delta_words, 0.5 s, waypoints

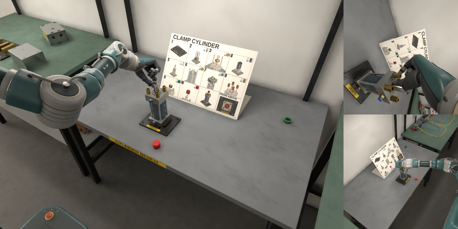R -104 577 826, 48 87 -13, 27 0 96, 3, tips 15 33 124, 15 60 126, 7 43 74, -10 41 66, -21 39 59. Base. Camera 771, -4 67 74, 100 6 0

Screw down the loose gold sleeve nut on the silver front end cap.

R right 1 away 1 cw 34 close 3t502511497i503484495m500500497r500500497l500500497 B500500500
